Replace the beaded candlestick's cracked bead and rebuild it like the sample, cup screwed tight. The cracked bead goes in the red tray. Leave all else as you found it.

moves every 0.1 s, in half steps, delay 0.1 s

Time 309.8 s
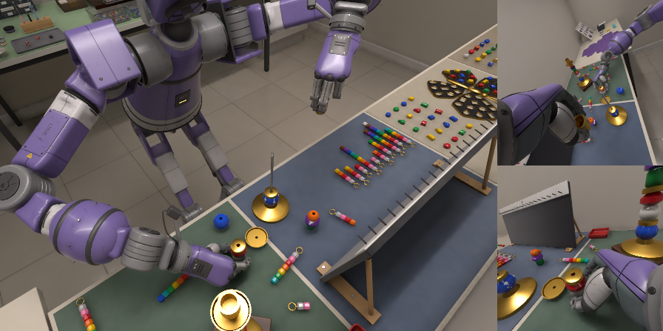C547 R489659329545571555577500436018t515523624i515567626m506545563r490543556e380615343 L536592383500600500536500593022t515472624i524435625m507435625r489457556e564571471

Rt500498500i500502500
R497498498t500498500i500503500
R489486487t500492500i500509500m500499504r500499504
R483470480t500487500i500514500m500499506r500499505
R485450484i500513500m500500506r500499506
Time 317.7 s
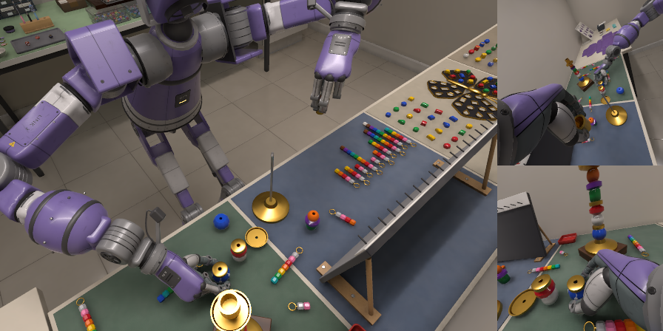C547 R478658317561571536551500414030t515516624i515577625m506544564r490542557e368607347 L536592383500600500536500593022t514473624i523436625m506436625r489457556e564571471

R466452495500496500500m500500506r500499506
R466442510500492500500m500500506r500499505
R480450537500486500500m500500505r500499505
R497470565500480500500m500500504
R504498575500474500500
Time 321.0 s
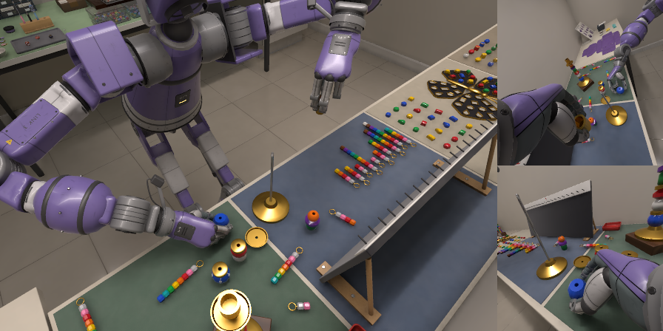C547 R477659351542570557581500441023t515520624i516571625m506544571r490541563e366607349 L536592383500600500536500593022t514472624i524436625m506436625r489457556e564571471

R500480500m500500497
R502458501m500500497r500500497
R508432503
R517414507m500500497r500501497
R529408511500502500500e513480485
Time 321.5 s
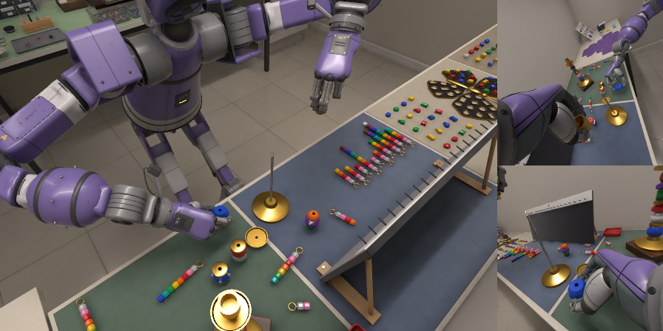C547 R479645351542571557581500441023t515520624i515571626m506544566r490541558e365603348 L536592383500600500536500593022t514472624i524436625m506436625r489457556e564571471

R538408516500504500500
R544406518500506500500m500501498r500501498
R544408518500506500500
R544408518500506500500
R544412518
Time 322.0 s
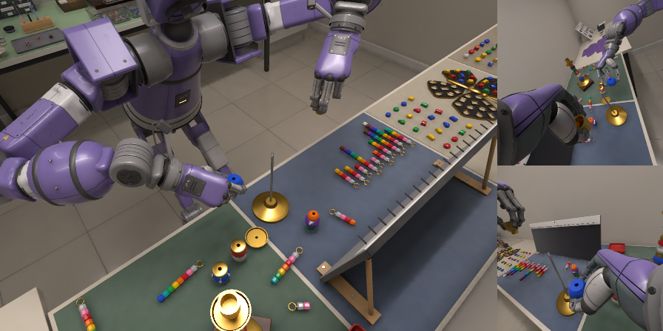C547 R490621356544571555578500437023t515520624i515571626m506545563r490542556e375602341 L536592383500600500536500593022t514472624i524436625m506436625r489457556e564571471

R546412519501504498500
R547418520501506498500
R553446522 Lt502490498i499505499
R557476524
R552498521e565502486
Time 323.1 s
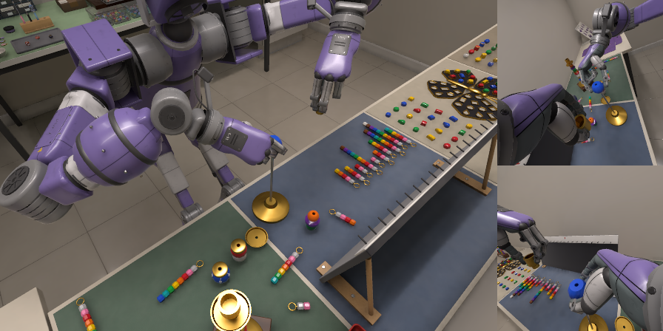C547 R509605364547570554576500435023t515520624i515571626m506545563r490542556e402602332 L536592383500600500536500593022t515472624i524436625m506436625r489457556e564571471

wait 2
R502504501
R502508501
R502512501
R500518500
R500532500
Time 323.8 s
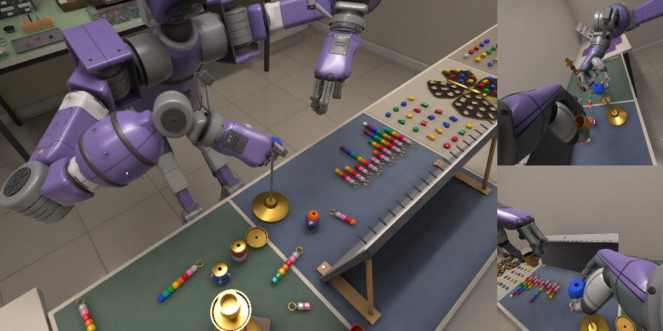C547 R509608364546570554576500435023t515520624i515571626m506545563r490542556e401603333 L536592383500600500536500593022t515472624i524436625m506436625r489457556e564571471

R500550500 Lt500491498
R500570500
R499584502
R499590502e481536516
R499594502e483536517
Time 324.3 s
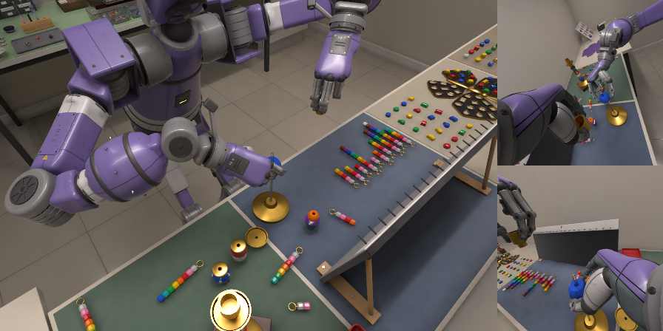C547 R509626364546570554576500435023t515520624i515571626m506545563r490542556e397612336 L536592383500600500536500593022t515472624i524436625m506436625r489457556e564571471

R500592500e484538518
R500590500e489538519
R500578500
R499562502
R499542502
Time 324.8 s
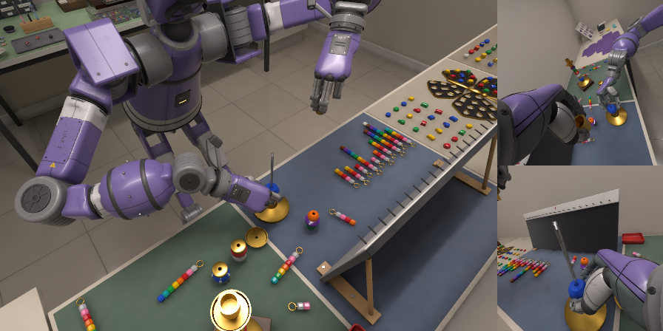C547 R509648364547570554576500435023t515520624i515571626m506545563r490542556e394621340 L536592383500600500536500593022t515472624i524436625m506436625r489457556e564571471

R500526500
R500512500
hold
hold
R500500500499496502500t501506499i501494499
R500500500499494502500t499500500i500499500
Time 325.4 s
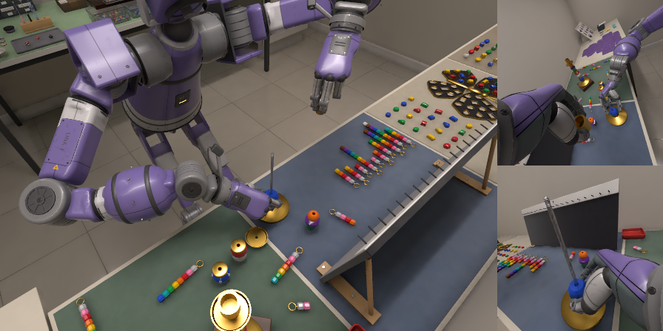C547 R509651364546570554576500435023t515520624i515571626m506545563r490542556e394622341 L536592383500600500536500593022t515472624i524436625m506436625r489457556e564571471

R500500500500496500500t500499500i500501500
Rt500498500i500501500
Rt500498500i500502500
R500498497t500497500i500503500
R491486488t500492500i500509499m500499504r500499504
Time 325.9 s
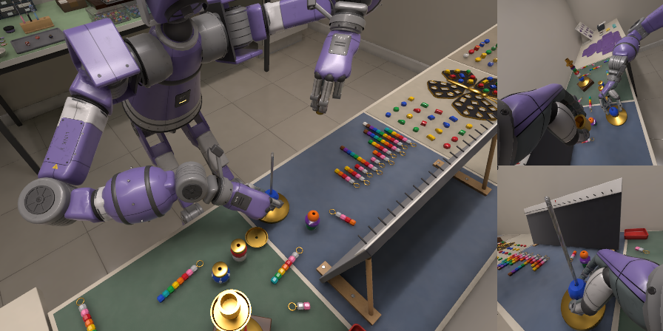C547 R509651364545571555577500437028t514517624i515574626m506545563r490542556e394622341 L536592383500600500536500593022t515472624i524436625m506436625r489457556e564571471

R481470476t500492500i500510499m500499507r500499505
R466462455500504500500m500498508r500499505
R456464435500510500500i500503500m500500506r500499506
R450476419500518500500m500500504r500499505
R452492413500522500500t501500500r500499504e448462509
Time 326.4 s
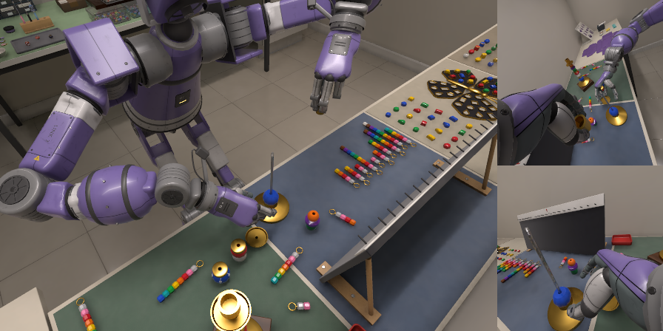C547 R500643350549571551573500431039t514509624i515584625m506544573r490540564e383613340 L536592383500600500536500593022t515472624i524436625m506436625r489457556e564571471

R448502412500524500500r500500502e451466513
R442504413500522500500m500500501e448466516
R436510421500520500500
R434510424500520500500
R431512425500518500500
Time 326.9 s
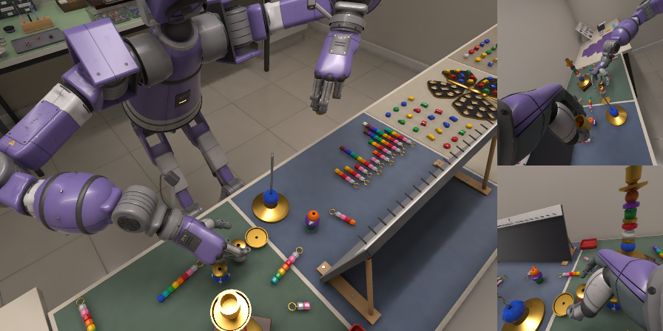C547 R487645329557571542559500419039t515510624i515584625m506543574r490540566e373605344 L536592383500600500536500593022t515472624i524436625m506436625r489457556e564571471

R434512431500516500500
R449508448500514500500
R464506464499510502500
R483504480
R495502494
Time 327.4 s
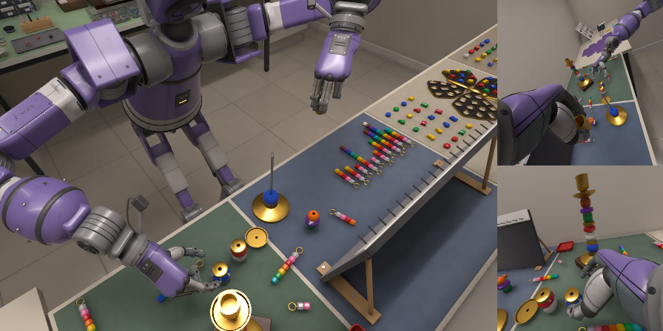C547 R473647314562571534549500413039t515510624i515584625m506543574r490540566e364599348 L536592383500600500536500593022t515472624i524436625m506436625r489457556e564571471

hold
hold
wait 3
R512514507t500505500i501495500
R525528513501500498500
R528532516i500495500
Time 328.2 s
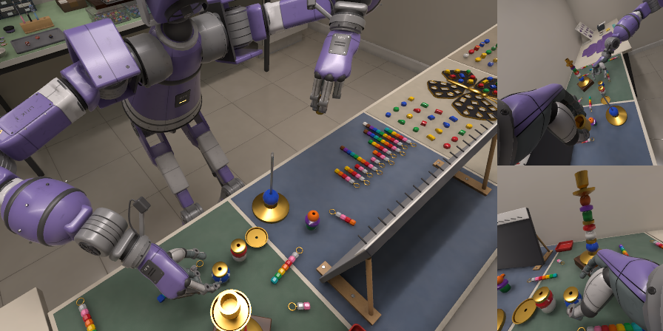C547 R476650316562571534549500413034t515513624i515580625m506543574r490540566e366601347 L536592383500600500536500593022t515472624i524436625m506436625r489457556e564571471

R523526512t500504500i500495500
R514516508i500495500
Rt500504500i500495500
Rt500504500i500496500
R500500500t500504500i500496500
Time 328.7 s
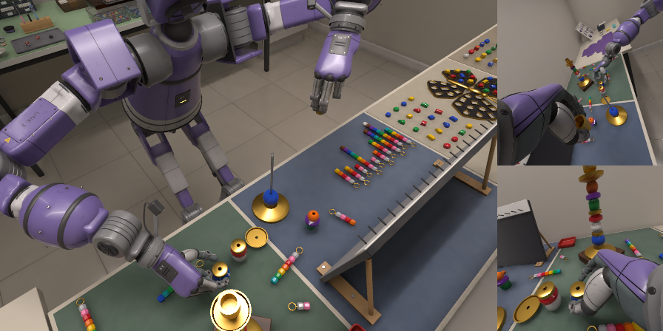C547 R479653317562570535549500413026t515518624i515573625m506543574r490540566e368605347 L536592383500600500536500593022t515472624i524436625m506436625r489457556e564571471

Rt500504500i500496500
Rt500504500i500496500
Rt500504500i500496500
Rt500504500i500496500
Rt500501500i500498500
Rt500503499i500497499m500500499
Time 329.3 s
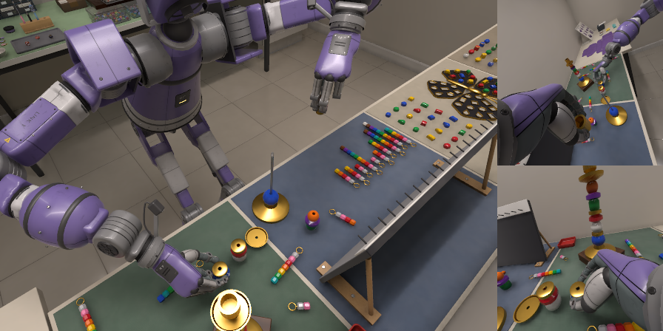C547 R479653317562570534549500413019t515523624i515569625m506543574r490540566e368605347 L536592383500600500536500593022t515472624i524436625m506436625r489457556e564571471

Rt500508498i501492498m500500497r500500498
Rt500511497i501489497r500500497
Rm500500497
Rt501511498m500500497r500500497
Rm500500497r500500497
R500496500m500500497
R502478501m500500497r500500497
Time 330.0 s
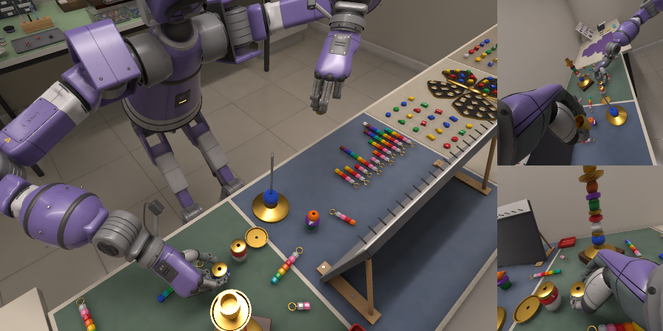C547 R479653317562570535549500413017t515524624i515568625m507544569r490540561e368605347 L536592383500600500536500593022t515472624i524436625m506436625r489457556e564571471

R504454505
R511430518500496500500m500500497r500501497
R524414535500490500500
R536416552500486500500e515484486 Lt499490497
R545426563500482500500m500501498r500501499
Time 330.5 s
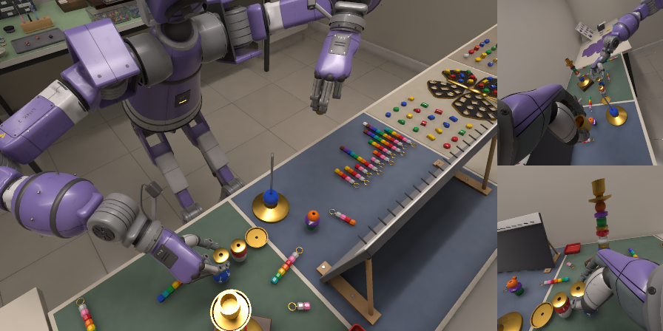C547 R482640321561571536551500414017t515524624i515568625m507544565r490541557e367601346 L536592383500600500536500593022t515472624i524436625m506436625r489457556e564571471

R548430570500480500500
R548432570502480501500
R549430571500480500500r500501499 Lt502490498
R549430571500480500500
R548430570500480500500
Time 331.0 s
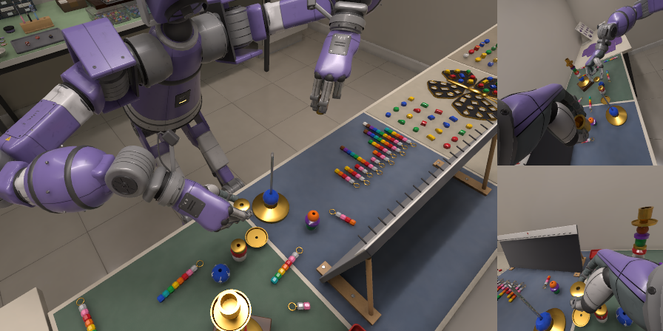C547 R495619341553571547566500425017t515524624i515568625m507545563r490543556e380601339 L536592383500600500536500593022t514472624i524436625m506436625r489457556e564571471

R549434571501480498500e569490471
R546454566501486498500
R543474564500492500500
R535494553
R528504540
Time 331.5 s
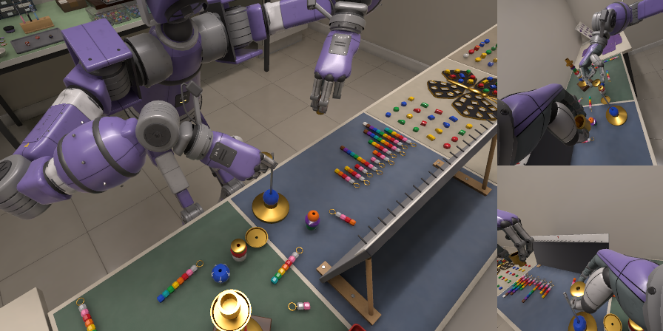C547 R505607358546571553575500434017t515524624i515568625m507545563r490543556e395600333 L536592383500600500536500593022t514472624i524436625m506436625r489457556e564571471

R515504523
R504502508
hold
hold
hold
hold
